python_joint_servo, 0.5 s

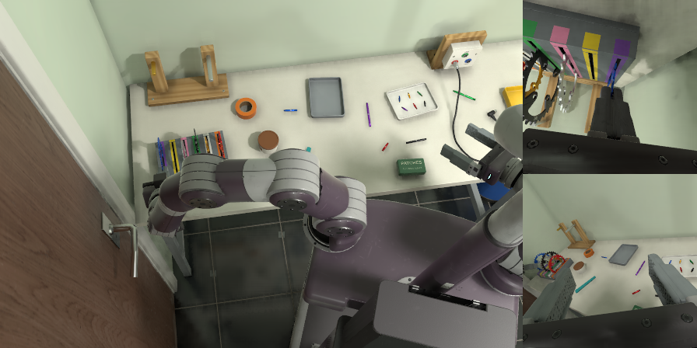R joints 19 -4 62 124 -78 -78 -169, 332 -57 260, 51 83 -21, 81 -55 -22, 94. L joints 101 39 49 74 -89 -53 23, 152 638 85, 74 35 -57, -43 90 -1, 2. Torso joints 741. Base. Camera -344 248 1365, 40 10 -91, 25 -97 0
right.servo_j([0.336, -0.072, 1.074, 2.166, -1.355, -1.363, -2.943])
right.gripper.move(0.094)
left.servo_j([1.765, 0.675, 0.848, 1.298, -1.558, -0.917, 0.407])
left.gripper.move(0.002)
torso.move(0.741)
base.move(0.000, 0.000, 0.000)

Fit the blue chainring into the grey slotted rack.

right.servo_j([0.341, -0.070, 1.074, 2.165, -1.360, -1.364, -2.943])
left.servo_j([1.766, 0.612, 0.840, 1.348, -1.576, -0.917, 0.435])
left.gripper.move(0.000)
base.move(0.000, 0.000, -0.001)
